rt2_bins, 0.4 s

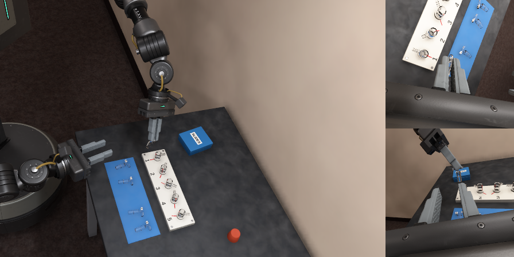R 618 -135 151, 50 86 -9, 87 -50 0, 30. L 716 -6 136, 23 -50 -84, -52 -79 33, 6. Camera 936 -696 1041, -10 65 -75, 90 38 21

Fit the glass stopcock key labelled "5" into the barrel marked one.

0 128 128 128 128 128 128 185 141 136 120 169 103 120 255
